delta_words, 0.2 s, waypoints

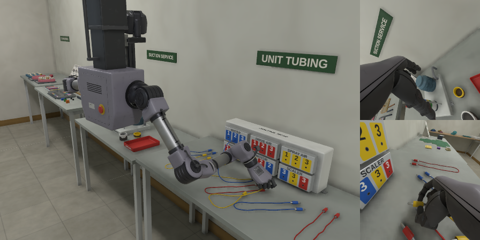R 423 701 1154, 34 90 28, 49 9 -87, 1, tips 14 35 108, 22 56 109, 5 45 63, -12 43 55, -28 40 51. L -341 431 1938, -18 94 30, -59 14 -79, 96, tips 15 12 123, 26 -105 124, 5 -106 125, -16 -106 122, -40 -102 103. Base. Camera 730, 0 31 95, 100 -1 0

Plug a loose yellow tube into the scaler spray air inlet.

R right 89 up 1 away 5 cw 4 tipright 1t502511495i499490495m500500500r500500500l500500500 L right 0 tipnear 1 B500500500
